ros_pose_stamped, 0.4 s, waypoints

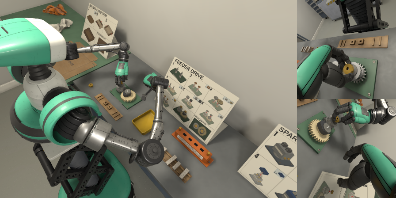R 501 -93 140, 41 11 -91, -3 99 10, 52, tips 14 13 125, 24 80 126, 6 80 125, -10 40 66, -21 39 59. L 414 114 91, -3 0 -100, 77 63 -2, 21, tips 16 -29 124, 24 -65 125, 6 -65 125, -10 -43 56, -22 -42 51. Base. Camera -29 -687 938, 43 51 -75, 76 -65 0
right_pose: {position: {x: 0.5006, y: -0.0927, z: 0.1398}, orientation: {x: -0.002, y: 0.976, z: 0.054, w: 0.211}}
right_gripper: {position: 0.0516}
right_thumb: {thumb_x: 0.0144, thumb_y: 0.0134, thumb_z: 0.1245}
right_index: {index_x: 0.0241, index_y: 0.0798, index_z: 0.1256}
right_middle: {middle_x: 0.0062, middle_y: 0.0801, middle_z: 0.1251}
right_ring: {ring_x: -0.0097, ring_y: 0.0400, ring_z: 0.0658}
right_little: {little_x: -0.0209, little_y: 0.0394, little_z: 0.0594}
left_pose: {position: {x: 0.4138, y: 0.1137, z: 0.0913}, orientation: {x: -0.429, y: -0.903, z: 0.007, w: 0.012}}
left_gripper: {position: 0.0210}
left_thumb: {thumb_x: 0.0155, thumb_y: -0.0292, thumb_z: 0.1239}
left_index: {index_x: 0.0238, index_y: -0.0655, index_z: 0.1254}
left_middle: {middle_x: 0.0057, middle_y: -0.0649, middle_z: 0.1250}
left_ring: {ring_x: -0.0097, ring_y: -0.0427, ring_z: 0.0560}
left_little: {little_x: -0.0219, little_y: -0.0419, little_z: 0.0510}
base: {forward: 0.0000, left: 0.0000, turn_left: 0.000}

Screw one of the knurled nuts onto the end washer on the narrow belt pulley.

right_pose: {position: {x: 0.5005, y: -0.0920, z: 0.1398}, orientation: {x: -0.002, y: 0.976, z: 0.054, w: 0.211}}
right_thumb: {thumb_x: 0.0145, thumb_y: 0.0129, thumb_z: 0.1245}
right_index: {index_x: 0.0241, index_y: 0.0796, index_z: 0.1256}
right_middle: {middle_x: 0.0062, middle_y: 0.0800, middle_z: 0.1251}
right_little: {little_x: -0.0207, little_y: 0.0393, little_z: 0.0594}
left_pose: {position: {x: 0.4100, y: 0.1121, z: 0.0910}, orientation: {x: -0.425, y: -0.905, z: 0.003, w: 0.006}}
left_gripper: {position: 0.0071}
left_thumb: {thumb_x: 0.0156, thumb_y: -0.0362, thumb_z: 0.1219}
left_index: {index_x: 0.0234, index_y: -0.0611, index_z: 0.1243}
left_middle: {middle_x: 0.0057, middle_y: -0.0610, middle_z: 0.1240}
left_ring: {ring_x: -0.0098, ring_y: -0.0429, ring_z: 0.0558}
left_little: {little_x: -0.0216, little_y: -0.0419, little_z: 0.0510}
